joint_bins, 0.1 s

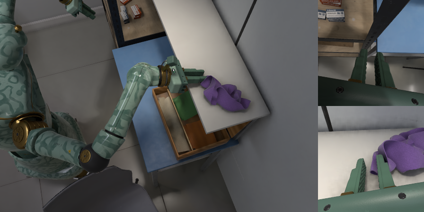R joints 143 49 -99 86 -153 74 27, 760 -374 379, 92 -28 -26, -22 -95 24, 20. L joints 139 62 -92 126 -115 87 23, 546 208 203, 55 -24 -80, -34 -94 5, 14. Torso joints 129. Base. Camera 437 -703 1144, 18 35 -92, 89 -45 0

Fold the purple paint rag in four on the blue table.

126 130 129 131 124 126 134 46 128 128 128 128 128 128 128 33 128 128 128 128
